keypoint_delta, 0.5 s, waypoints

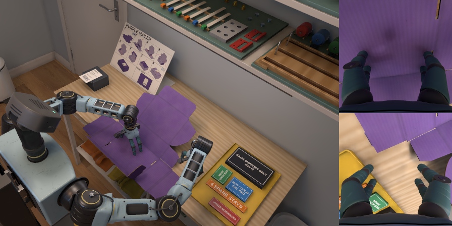R 196 1184 773, -10 98 18, -39 -20 90, 90, tips 18 -53 131, 19 53 131, -19 53 131, -19 -53 131. L -99 1236 930, 0 100 0, -59 0 81, 112, tips 18 66 131, 19 -66 131, -19 -66 131, -19 66 131. Base. Camera 2031, 6 73 68, 100 -8 0

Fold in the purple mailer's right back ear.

R463535534514492482513515476t500500500i500500500m500500500r500499500 L499509501507501490494500507t500494501i500502501m500504502r500496503 B500500500
